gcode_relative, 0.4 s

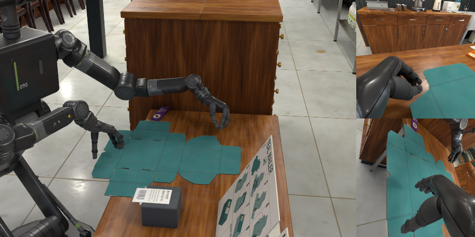R 369 59 60, 17 -4 -98, 17 99 -1, 93, tips 15 -7 124, 21 100 126, 4 100 126, -13 101 122, -27 99 105. L 635 463 64, 35 -57 -74, -90 -41 -11, 0, tips 15 -39 125, 21 -54 126, 4 -55 126, -13 -54 122, -28 -56 109. Base. Camera 1431 -1105 929, -48 76 -43, 84 53 0

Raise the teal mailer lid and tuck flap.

T1 G91 G1 X-6.1 Y27.3 Z0.0 A-0.2 B-1.7 C13.5 S96.0
T1 M100 (thumb) -0.1 -2.2 -1.2
T1 M100 (index) 0.1 2.6 -1.1
T1 M100 (middle) 0.0 3.0 -1.0
T1 M100 (ring) 0.0 3.1 0.1
T1 M100 (little) 0.2 1.7 -1.3
T2 G91 G1 X24.8 Y9.0 Z-4.4 A-2.9 B-1.5 C0.0 S0.5
T2 M100 (thumb) 1.9 -24.5 -10.7
T2 M100 (index) -0.9 13.6 -5.7
T2 M100 (middle) 1.0 6.5 -3.0
T2 M100 (ring) 0.0 1.5 0.0
T2 M100 (little) -0.4 1.3 0.0
